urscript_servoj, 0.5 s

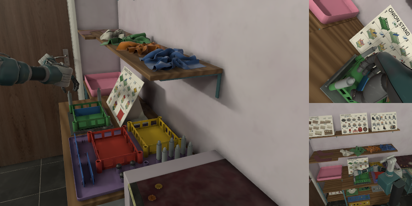R joints 71 -17 -86 67 32 -94 86, 530 258 170, 0 -8 -100, 99 -12 1, 42, tips 15 18 124, 21 74 125, 4 75 125, -13 75 121, -27 77 109. Torso joints 745. Base. Camera -66 -1144 679, 64 67 -38, 73 -69 1
servoj([1.2412, -0.2963, -1.4975, 1.1675, 0.5506, -1.6481, 1.5025])
rq_move(144)
set_thumb([0.015, 0.018, 0.124])
set_index([0.021, 0.074, 0.125])
set_middle([0.004, 0.075, 0.125])
set_ring([-0.013, 0.075, 0.121])
set_little([-0.027, 0.077, 0.109])
set_torso([0.745])
set_base([0.000, 0.000, 0.0000])

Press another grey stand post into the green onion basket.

servoj([1.3111, 0.0148, -1.5165, 1.5378, 0.6540, -1.7535, 1.6374])
rq_move(145)
set_middle([0.004, 0.074, 0.125])
set_base([0.000, 0.000, -0.0003])
